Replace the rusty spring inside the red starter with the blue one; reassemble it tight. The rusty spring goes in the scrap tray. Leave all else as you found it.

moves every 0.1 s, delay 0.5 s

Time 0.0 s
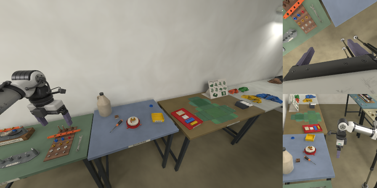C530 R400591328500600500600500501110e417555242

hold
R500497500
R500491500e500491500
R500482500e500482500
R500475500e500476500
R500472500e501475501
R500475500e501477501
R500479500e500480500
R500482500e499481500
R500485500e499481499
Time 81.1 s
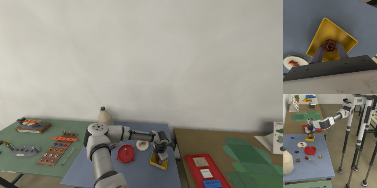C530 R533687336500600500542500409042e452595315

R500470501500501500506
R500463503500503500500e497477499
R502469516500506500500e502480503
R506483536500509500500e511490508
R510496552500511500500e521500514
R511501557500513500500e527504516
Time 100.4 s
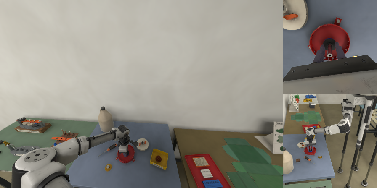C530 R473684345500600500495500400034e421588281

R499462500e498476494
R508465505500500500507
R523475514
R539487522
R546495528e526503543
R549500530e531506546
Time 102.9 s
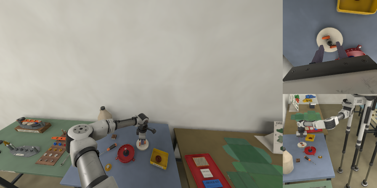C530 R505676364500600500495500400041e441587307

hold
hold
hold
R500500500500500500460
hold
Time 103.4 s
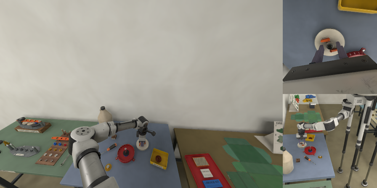C530 R505683364500600500495500400041e441592307

hold
hold
hold
hold
R500496500e501495501
R500488500e498489499
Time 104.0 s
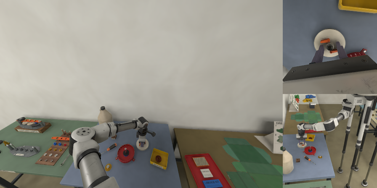C530 R504684364500600500495500400041e442592307

R500477500e499485500
R500469500
R497463499
R492465495
R483471490e485479484
R473481484
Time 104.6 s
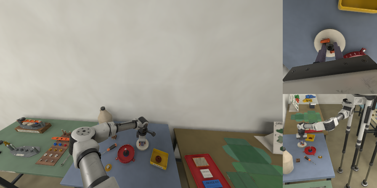C530 R504683364500600500495500400025e441591307

R466490479
R463495477
R462498477e476494466
R462499477e478492465
R465500479e482493468
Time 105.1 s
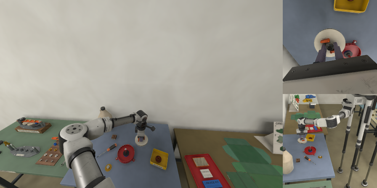C530 R501667362500600501495501400025e437582303

R471502482e486496473
R480505488
R490507493
R497507497
R499504500
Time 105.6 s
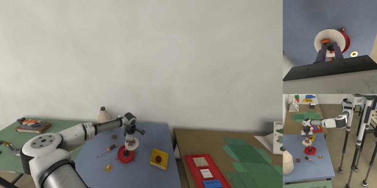C530 R483664351500600500495501400025e425578286

hold
hold
hold
R500501500
R499503499
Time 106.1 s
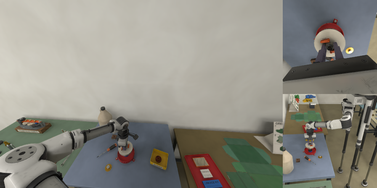C530 R474666345500600500495500400025e420578278

R499505499
R500504500
R500504500
hold
R500503500
hold
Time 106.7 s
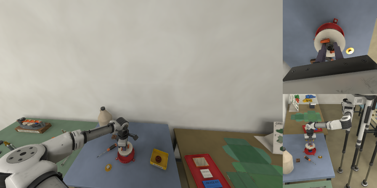C530 R474668345500600500495500400025e420579278

hold
R500508500
R500515500
R500519500
R500517500
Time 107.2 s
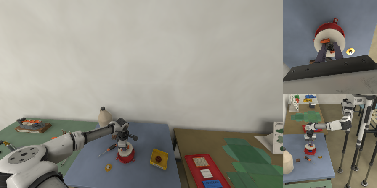C530 R473669345500600500495500400025e420580278

R500513500
R500509500e500502504
R500507500
R500505500
R500503500
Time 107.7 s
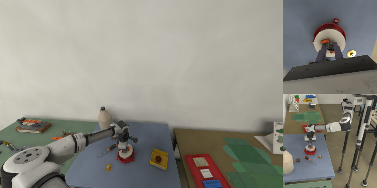C530 R474675345500600500495500400025e420583279

hold
hold
R500501500
R500500500
hold
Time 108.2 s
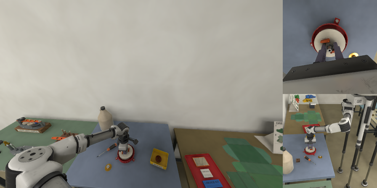C530 R473678345500600500495500400025e421584280

hold
R500500500500500500512
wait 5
R500494500
R500483500
R497472497500500500496
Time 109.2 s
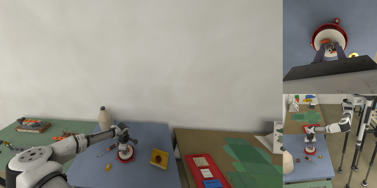C530 R473678345500600500495500400037e421584280

R492468493
R481475485e491480475
R468487475e487485462
R458497468e486489453
R455501465500499500500e488493450
R460505468e491496454
